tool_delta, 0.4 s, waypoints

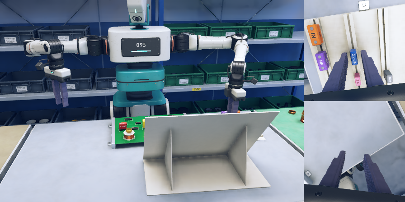R -418 465 1062, 0 100 0, -81 0 58, 40. L 394 571 1110, 0 100 0, 14 0 -99, 30. Base. Camera 1423, 0 40 92, 100 0 0

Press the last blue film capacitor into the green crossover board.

R500500500500500500500 L500500500500500500470 B500500500
